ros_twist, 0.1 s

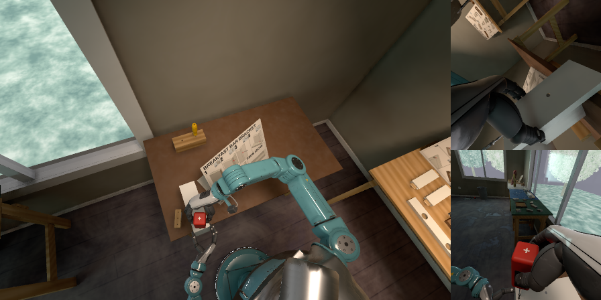R 433 65 1135, -40 38 -83, 73 68 -4, 35, tips 8 21 123, 19 70 125, 3 73 126. L 429 67 856, 95 -30 -8, 30 95 0, 69, tips 15 -6 124, 21 -90 125, 5 -90 125. Base. Camera 328 107 1910, 31 -34 -89, -64 -77 7

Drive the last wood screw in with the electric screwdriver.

right_twist: {linear: {x: 0.000, y: 0.000, z: 0.000}, angular: {x: 0.00, y: 0.00, z: 0.00}}
right_gripper: {position: 0.020}
right_thumb: {thumb_x: 0.000, thumb_y: 0.000, thumb_z: 0.000}
right_index: {index_x: 0.000, index_y: 0.000, index_z: 0.000}
right_middle: {middle_x: 0.000, middle_y: 0.000, middle_z: 0.000}
left_twist: {linear: {x: 0.000, y: 0.000, z: 0.000}, angular: {x: 0.00, y: 0.00, z: 0.00}}
left_gripper: {position: 0.055}
left_thumb: {thumb_x: 0.000, thumb_y: 0.000, thumb_z: 0.000}
left_index: {index_x: 0.000, index_y: 0.000, index_z: 0.000}
left_middle: {middle_x: 0.000, middle_y: 0.000, middle_z: 0.000}
cmd_vel: {linear: {x: 0.000, y: 0.000}, angular: {z: 0.00}}
